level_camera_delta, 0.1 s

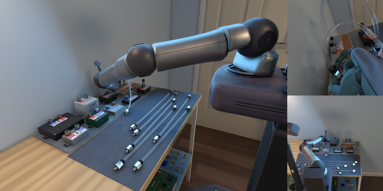R -235 372 987, -53 59 61, 77 3 64, 5, tips 17 33 106, 20 61 109, 7 45 63, -10 44 55, -22 42 51. Base. Camera 451, -1 40 91, 100 3 0

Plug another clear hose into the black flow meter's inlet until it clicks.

R499501500500500500495t500510493i500487492m500500500r500500499l501500499
